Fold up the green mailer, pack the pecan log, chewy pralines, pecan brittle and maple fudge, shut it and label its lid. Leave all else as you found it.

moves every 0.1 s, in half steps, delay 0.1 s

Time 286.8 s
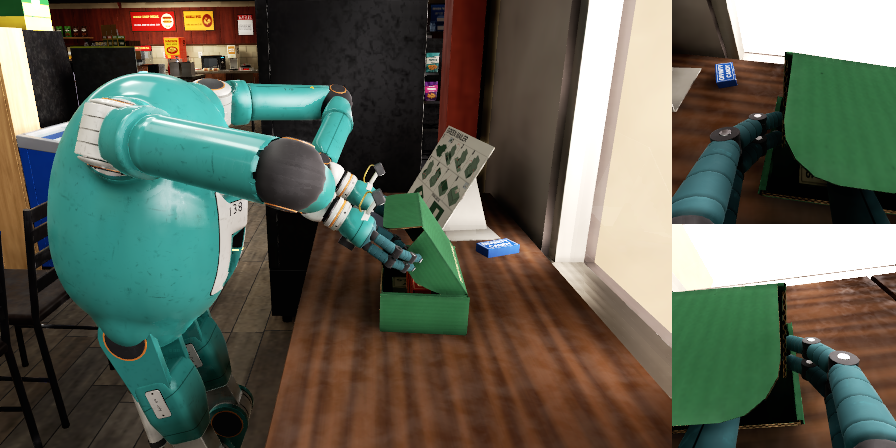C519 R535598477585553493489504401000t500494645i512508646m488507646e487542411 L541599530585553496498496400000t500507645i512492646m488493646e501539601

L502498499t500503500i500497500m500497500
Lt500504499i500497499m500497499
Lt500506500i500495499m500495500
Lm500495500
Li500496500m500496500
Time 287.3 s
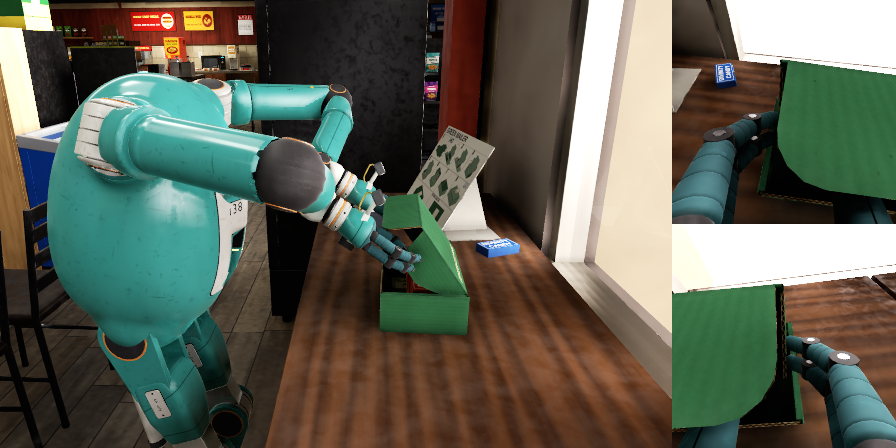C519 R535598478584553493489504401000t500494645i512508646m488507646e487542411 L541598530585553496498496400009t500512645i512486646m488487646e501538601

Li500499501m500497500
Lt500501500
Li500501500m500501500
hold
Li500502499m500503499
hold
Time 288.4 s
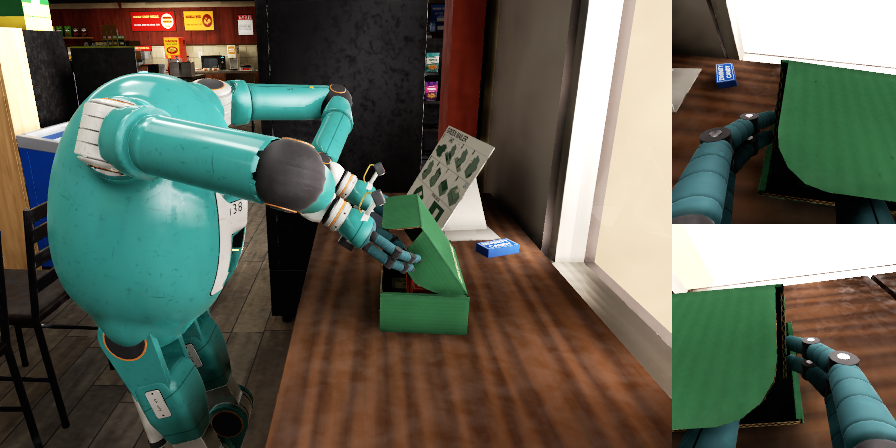C519 R535598478584553493489504401000t500494645i512508646m488507646e487542411 L541598531585553496498496400015t500516645i512484647m488483647e501538601

Lm500503499
hold
hold
Ri500480490m500484493 L481490503t500505500i500495499m500496499
L461480510
L462474518501506502500t500512500i500487500m500487499
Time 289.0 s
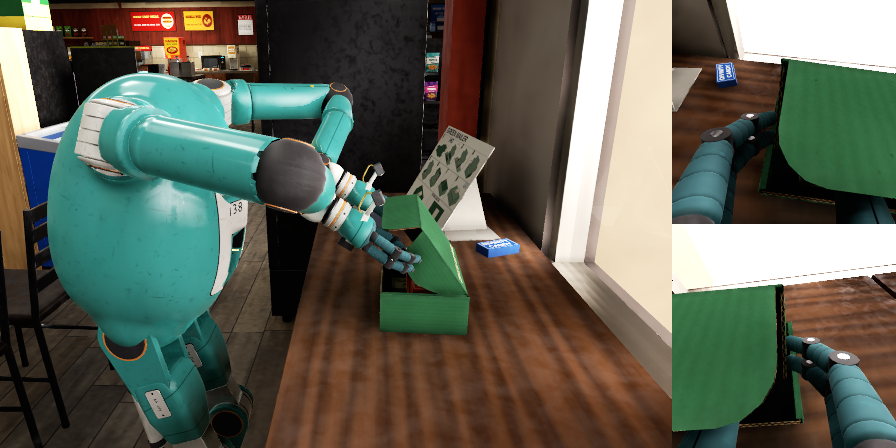C519 R535598478584553493489504401000t500494645i512508646m488507646e487542411 L539598531585553496498497400015t500517645i512484647m488484646e501537601

L473472528502514503500t500513500i500487500m500483499
L486474543504524507500m500489500
L495478554506530508500i500494500m500495501e429456603
L500480553506534508500m500500501e413458604
L501478548506536508500
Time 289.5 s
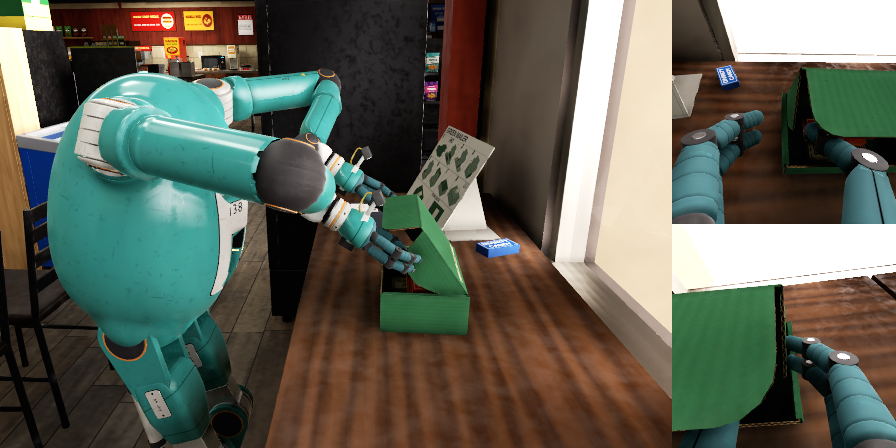C519 R535598477584553493489504401000t500494645i512508646m488508646e487542411 L532591539581557484482499402045t500532645i512470646m488468646e492528617

L501476531506536508500
L505476511506536508500
L512472499507536510500
L515470497507536510500
L520468494506536508500
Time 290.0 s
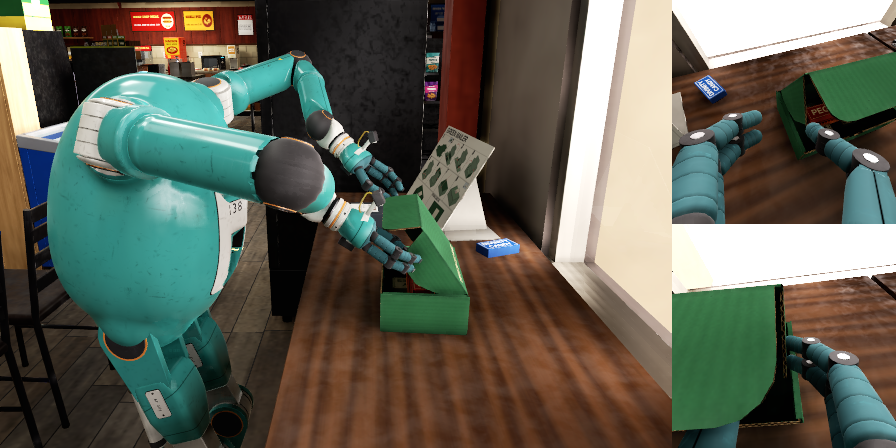C519 R535598477584553493489504401000t500494645i512508646m488508646e487542411 L533585546567564463451501413046t500532645i512469646m488469647e473516632

L520468491506534508500
L521470488506532508500e502442474
L519474489504528507500
L518478490504524507500
L518480490504524507500
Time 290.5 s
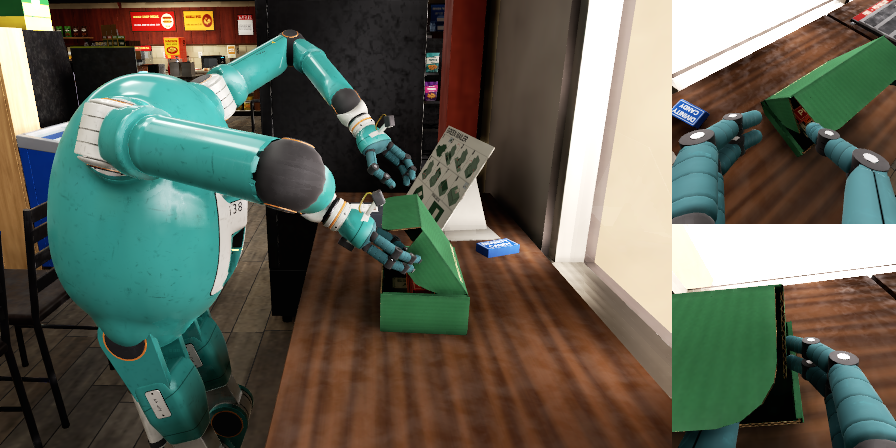C519 R535598477584553493489504401000t500494645i512508646m488508646e487542411 L538577543549570448427500431046t500532645i512469646m488469647e471503629

L519482489504524507500
L517484486504528507500
L513488484506532508500
L513490479506534508500
L510496472504536509500
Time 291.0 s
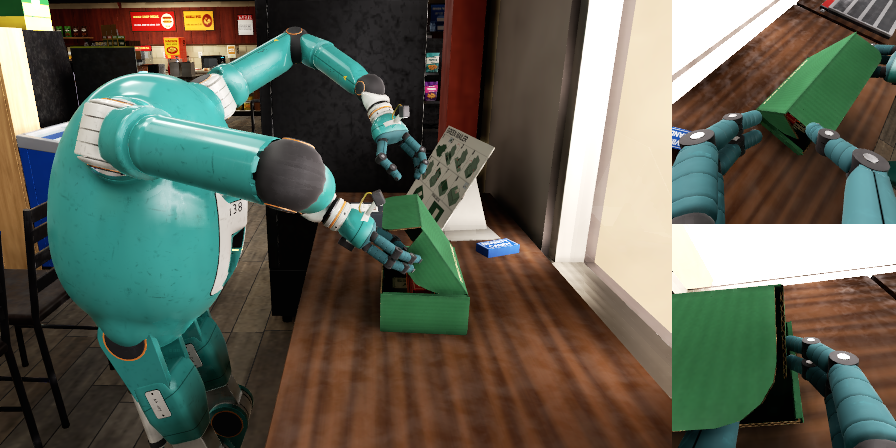C519 R535598478584553493489503401000t500494645i512508646m488508646e487542411 L542572540531575442413498451046t500532645i512469646m488469647e476503625

L506500462504536509500
L504504449506536508500
L504506437504536507500
L503510426506536508500
L503512418506534508500
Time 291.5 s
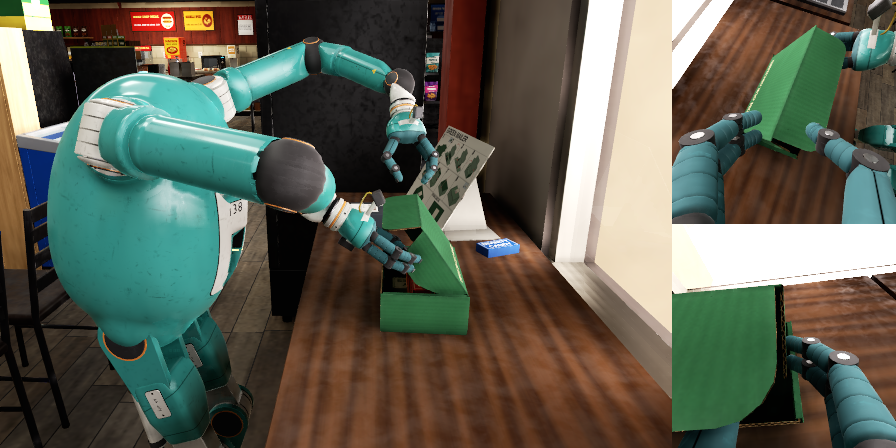C519 R535598477584553493489503401000t500494645i512508646m488508646e487542411 L543572528505579439402492482046t500532645i512469646m488469647e488510615

L501516415506532508500
L500516428504526507500
L499508462502514503500e520506455
L501502490
hold
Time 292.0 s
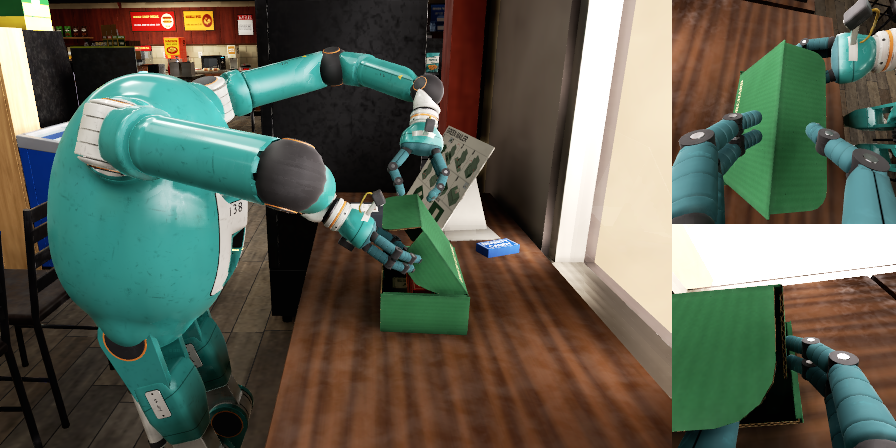C519 R535598477584553493489503401000t500494645i512508646m488508646e487542411 L543575509484581444401485507046t500532645i512469646m488469647e501515596

R503502501
hold
hold
L501500502
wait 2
L502514499499502503500
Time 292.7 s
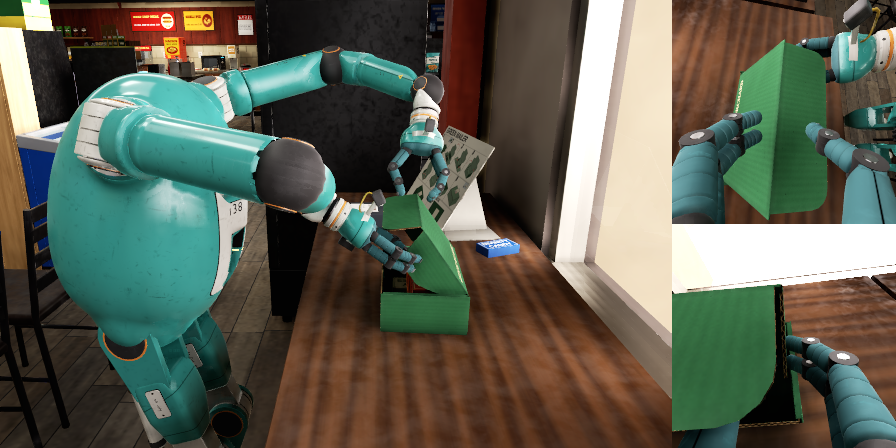C519 R535598477584553493489503401000t500494645i512508646m488508646e487542411 L543575510485581443401486507046t500532645i512469646m488469647e500515596

L501526497501504504500
L499534496501504504500
L499530496501504504500
L499518498
L500506500
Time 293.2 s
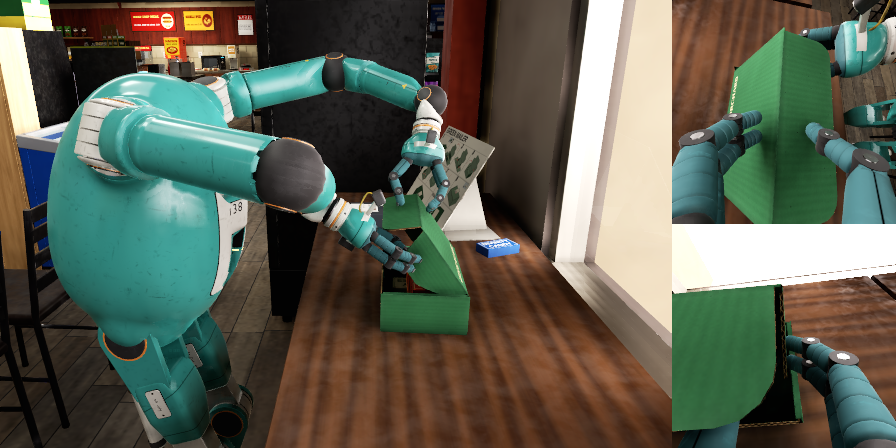C519 R535598477584553492489503401000t500494645i512508646m488508646e487542411 L543581509480581444402483509046t500532645i512469646m488469647e502519594

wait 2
Rt500511495i500490495m500492497
Rt500499500i500499500m500499500
Rt500499500i500501500m500501500
Rt500497500i500503500m500503500
Rt500497500i500504500m500504500 Lt500500501
Rt500493500i500505500m500505500
Ri500506500m500505500
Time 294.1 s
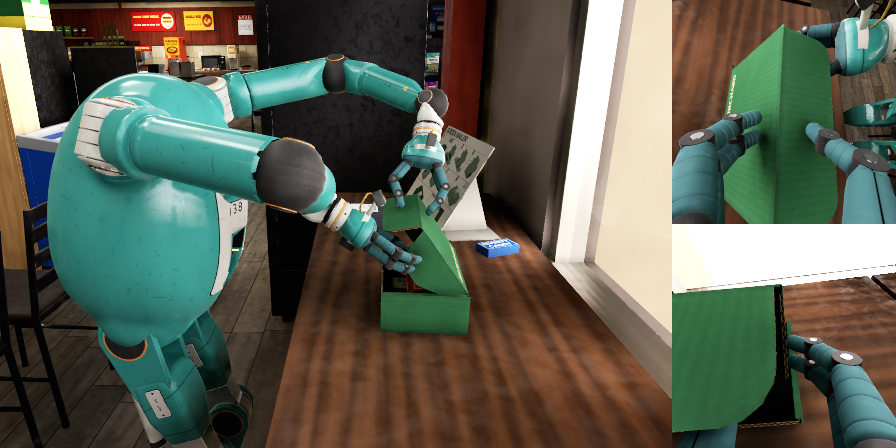C519 R535598477584553492489503401004t500490645i512511646m488512647e487542411 L543582509480581444402482509046t500532645i512469646m488469647e502520594

Ri500503500m500504500
Ri500501500
Rm500499500
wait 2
R481490501t500494500i500505500m500504500 Lt500500499
R461480500
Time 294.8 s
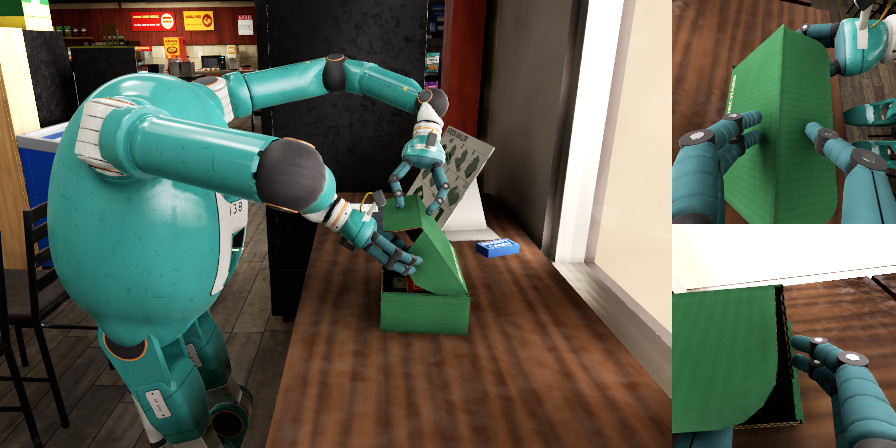C519 R535598477584553492489503401014t500485645i512515646m488516647e487542411 L543581509480581444402482510046t500532646i512469646m488469647e502520594

R456470489499498506500i500504500
R460464474499496510500
R471462450500494514500
R480468427498490518500 L500504500499500498500
R489474416497488524500 L491514501499500484500
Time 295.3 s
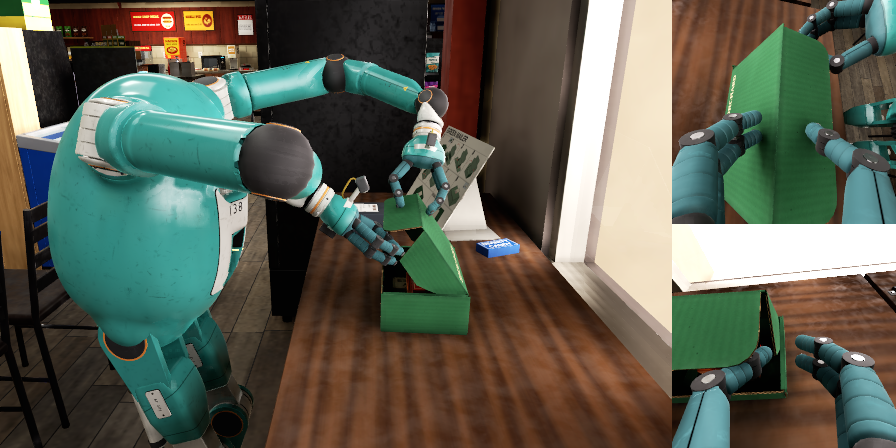C519 R525591472581558495492502400024t500479645i512520646m488520647e482535403 L543581509480580444402482510046t500532645i512469646m488469647e502520594

R496482418498486530500 L481526501499500469500
R504484420500484532500e403434435 L479530502497500463500
R509488427500484529500e418446454 L482530502496500462500e481476532
R508494454500490517500 L485530503496500462500e482470524
R503498483 L487528502497500463500t500500501
